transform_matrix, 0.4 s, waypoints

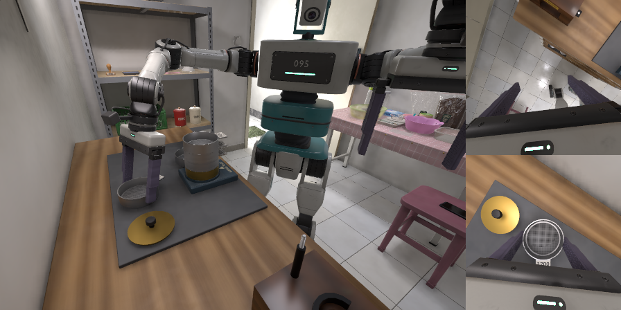R 619 -328 36, 25 -6 -97, -25 -97 0, 100. L 505 245 212, 0 0 -100, 0 -100 0, 128. Base. Camera 955 74 384, -83 -32 -46, -37 93 2
right matrix: 0.936 -0.250 0.249 0.619 -0.242 -0.968 -0.064 -0.328 0.257 0.000 -0.966 0.036; gripper: 0.100
left matrix: 1.000 0.000 0.000 0.505 0.000 -1.000 0.000 0.245 0.000 0.000 -1.000 0.212; gripper: 0.128
base: 0.000 0.000 0.000

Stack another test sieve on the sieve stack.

right matrix: 0.922 -0.300 0.245 0.614 -0.290 -0.954 -0.076 -0.325 0.257 -0.001 -0.966 0.088; gripper: 0.090
